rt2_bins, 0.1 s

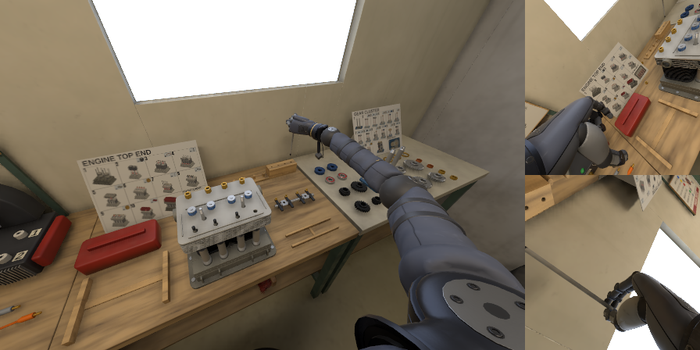R 804 -486 308, 92 -38 0, 38 92 0, 3, tips 15 36 124, 23 54 125, 7 54 125, -10 42 56, -22 42 51. L 471 371 350, -1 0 -100, -91 42 1, 43, tips 15 -7 125, 15 -87 126, 6 -43 74, -10 -40 66, -21 -39 60. Base. Head -23 39. Camera 130 -33 626, 72 -31 -63, -39 -92 0

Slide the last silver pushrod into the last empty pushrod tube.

0 117 141 137 128 128 138 254 128 128 128 128 128 128 128 128 128 128 128 128 128 128 128 128 128 128 128 128 128 142 128 128 128 128 128 128 128 128 128 128 128 128 128 128 128 128 128 128 128 128
